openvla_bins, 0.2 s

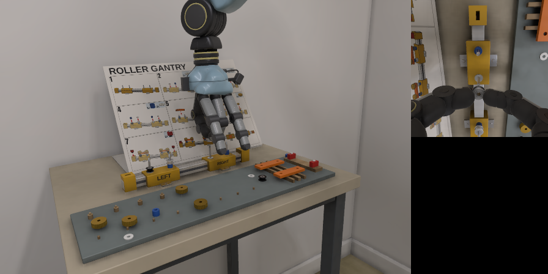R 11 1 737, 5 97 25, 44 20 -87, 10, tips 0 -18 158, 30 111 168, 0 15 160, -30 111 167. Camera 272, -5 -97 -26

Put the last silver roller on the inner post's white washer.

128 132 129 128 128 128 0 128 128 128 128 128 128 128 128 128 128 128 129
